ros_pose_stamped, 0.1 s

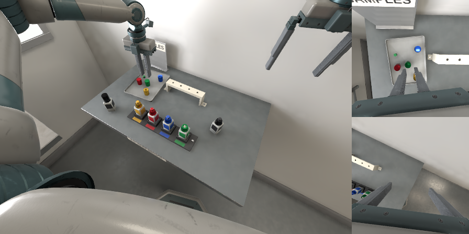R 583 -242 268, 0 0 -100, 0 -100 0, 128. L 658 308 91, -1 -1 -100, -13 -99 1, 27. Base. Camera 127 18 537, 56 14 -81, 25 -97 0
right_pose: {position: {x: 0.5835, y: -0.2419, z: 0.2683}, orientation: {x: 1.000, y: -0.001, z: 0.000, w: 0.001}}
right_gripper: {position: 0.1280}
left_pose: {position: {x: 0.6578, y: 0.3084, z: 0.0912}, orientation: {x: 0.998, y: -0.063, z: -0.004, w: 0.004}}
left_gripper: {position: 0.0275}
base: {forward: 0.0000, left: 0.0000, turn_left: 0.000}

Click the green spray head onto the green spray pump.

right_pose: {position: {x: 0.5835, y: -0.2418, z: 0.2683}, orientation: {x: 1.000, y: -0.001, z: -0.001, w: 0.001}}
left_pose: {position: {x: 0.7071, y: 0.3462, z: 0.0754}, orientation: {x: 0.996, y: -0.084, z: 0.000, w: 0.002}}
base: {forward: 0.0000, left: 0.0001, turn_left: 0.000}
